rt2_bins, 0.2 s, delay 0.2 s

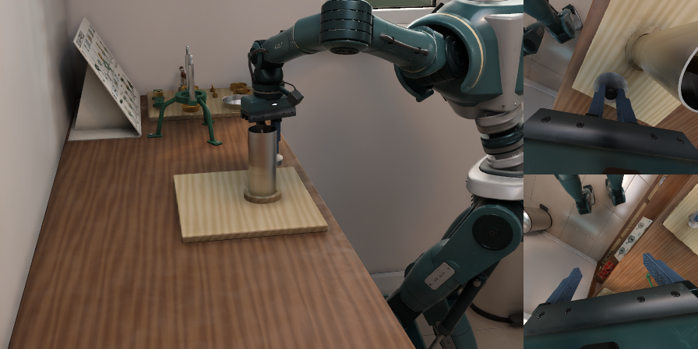R 351 36 1168, 0 0 -100, 0 100 0, 110. L 357 376 938, 0 0 -100, 49 87 0, 20. Camera -435 1606 1456, 51 -78 -37, -84 -55 -1

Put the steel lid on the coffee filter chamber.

0 128 128 128 128 128 128 0 127 131 164 128 127 126 255
